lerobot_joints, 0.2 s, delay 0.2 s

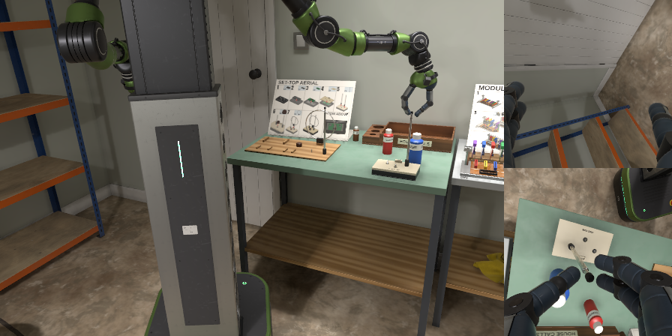R joints 80 32 54 -14 -64 -160, 152 -794 986, -7 26 -96, 16 96 25, 15, tips 0 -17 145, 12 15 147, -12 16 147. L joints 2 -50 137 1 -67 -2, 315 221 1081, 87 0 -50, -50 0 -87, 126, tips 0 75 145, 12 -74 147, -12 -74 147. Torso joints 836. Base. Camera -1258 -238 1367, 93 3 -37, 1 -100 -6
{"right_j1.pos": 80.1, "right_j2.pos": 32.2, "right_j3.pos": 53.7, "right_j4.pos": -14.2, "right_j5.pos": -63.5, "right_j6.pos": -159.8, "right_grip.pos": 12, "right_thumb_x.pos": 0.0, "right_thumb_y.pos": -16.9, "right_thumb_z.pos": 145.3, "right_index_x.pos": 11.5, "right_index_y.pos": 15.4, "right_index_z.pos": 146.6, "right_middle_x.pos": -11.5, "right_middle_y.pos": 15.6, "right_middle_z.pos": 146.6, "left_j1.pos": 1.6, "left_j2.pos": -49.9, "left_j3.pos": 137.1, "left_j4.pos": 0.7, "left_j5.pos": -67.2, "left_j6.pos": -1.8, "left_grip.pos": 100, "left_thumb_x.pos": 0.0, "left_thumb_y.pos": 75.1, "left_thumb_z.pos": 145.5, "left_index_x.pos": 11.5, "left_index_y.pos": -74.0, "left_index_z.pos": 146.6, "left_middle_x.pos": -11.5, "left_middle_y.pos": -74.0, "left_middle_z.pos": 146.6, "t1.pos": 836.2, "forward.pos": 0.0, "left.pos": 0.0, "turn_left.pos": 0.0}

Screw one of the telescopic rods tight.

{"right_j1.pos": 80.2, "right_j2.pos": 31.9, "right_j3.pos": 54.2, "right_j4.pos": -13.8, "right_j5.pos": -63.4, "right_j6.pos": -160.5, "right_grip.pos": 7, "right_thumb_x.pos": 0.0, "right_thumb_y.pos": -11.9, "right_thumb_z.pos": 145.3, "right_index_x.pos": 11.5, "right_index_y.pos": 10.4, "right_index_z.pos": 146.6, "right_middle_x.pos": -11.5, "right_middle_y.pos": 10.6, "right_middle_z.pos": 146.6, "left_j1.pos": 1.7, "left_j2.pos": -49.9, "left_j3.pos": 137.1, "left_j4.pos": 0.7, "left_j5.pos": -67.2, "left_j6.pos": -1.9, "left_grip.pos": 100, "left_thumb_x.pos": 0.0, "left_thumb_y.pos": 75.2, "left_thumb_z.pos": 145.4, "left_index_x.pos": 11.5, "left_index_y.pos": -74.1, "left_index_z.pos": 146.5, "left_middle_x.pos": -11.5, "left_middle_y.pos": -74.1, "left_middle_z.pos": 146.5, "t1.pos": 836.2, "forward.pos": -0.1, "left.pos": -0.1, "turn_left.pos": 0.0}
